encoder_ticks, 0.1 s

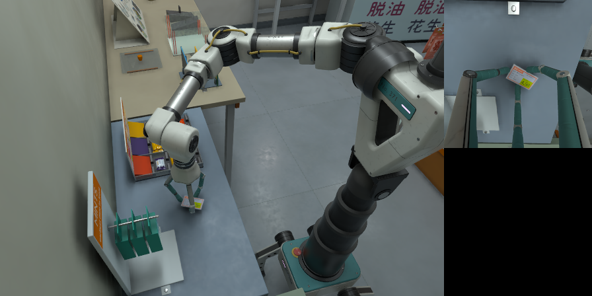R joints 77 40 -93 90 -101 79 78, 524 -135 24, 0 0 -100, -89 45 0, 44, tips 0 -28 199, 25 14 199, -25 14 199. Torso joints 400. Camera 560 419 886, -17 -65 -74, -97 24 1
2927,2502,993,3073,898,2944,2936,44,0,-28,199,25,14,199,-25,14,199,400

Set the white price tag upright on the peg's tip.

2941,2497,992,3086,891,2960,2944,29,0,-25,198,20,12,198,-20,12,198,400
